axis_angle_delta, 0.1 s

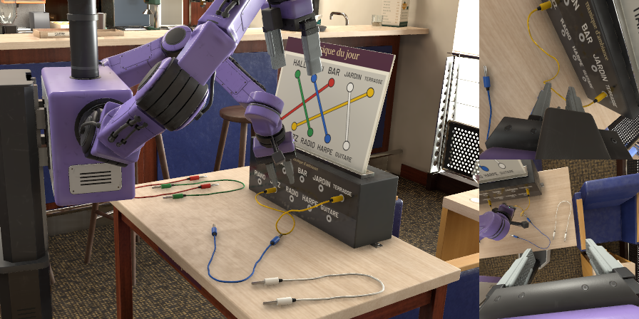R 398 -367 481, 25 3 -97, 25 -97 4, 94. L 506 -104 157, 37 22 -90, 86 -44 24, 30. Base. Camera -89 -1396 644, 33 90 -30, 94 -34 3

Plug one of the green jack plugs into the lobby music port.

right position: 0.0 0.1 0.0; rotation: -0.92 -0.37 -0.13 0.1
left position: -5.0 8.2 -0.7; rotation: 0.03 0.13 0.99 27.2
base: 0.0 0.0 0.0
